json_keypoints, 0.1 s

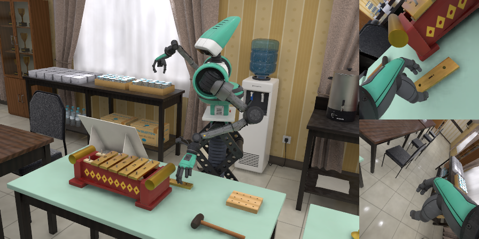R 449 -347 464, 1 1 -100, 98 -19 1, 54, tips 15 12 125, 24 81 125, 7 81 126, -10 40 66, -21 39 59. L 113 440 42, 0 0 -100, -31 -95 0, 59, tips 15 -10 124, 24 -84 126, 6 -84 126, -10 -40 66, -21 -39 59. Base. Camera -136 1982 867, 17 -94 -30, -98 -19 4
{"right": {"points": [448.0, -347.2, 584.1, 412.9, -339.4, 463.9, 485.1, -353.6, 464.4], "thumb": [14.8, 12.4, 124.5], "index": [23.6, 81.0, 125.4], "middle": [6.5, 81.1, 125.7], "ring": [-9.7, 40.3, 66.0], "little": [-21.0, 39.5, 59.4]}, "left": {"points": [112.7, 440.3, 162.0, 100.6, 402.7, 42.1, 124.8, 477.4, 41.9], "thumb": [14.9, -10.2, 124.3], "index": [24.1, -83.8, 125.6], "middle": [6.2, -83.7, 125.6], "ring": [-9.7, -40.2, 65.6], "little": [-21.1, -38.8, 59.1]}, "base": [0.0, 0.0, 0.000]}

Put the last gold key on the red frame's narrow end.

{"right": {"points": [448.3, -347.0, 584.1, 413.3, -339.3, 463.8, 485.2, -353.3, 464.3], "thumb": [14.8, 12.6, 124.5], "index": [23.4, 81.4, 125.4], "middle": [6.5, 81.6, 125.7], "ring": [-9.8, 40.2, 65.4], "little": [-20.8, 39.5, 59.4]}, "left": {"points": [134.5, 433.5, 164.8, 122.2, 395.7, 44.9, 146.6, 470.8, 44.7], "thumb": [14.7, -9.9, 124.3], "index": [24.0, -84.0, 125.7], "middle": [6.1, -83.9, 125.6], "ring": [-9.8, -40.2, 65.2], "little": [-20.6, -39.1, 58.8]}}
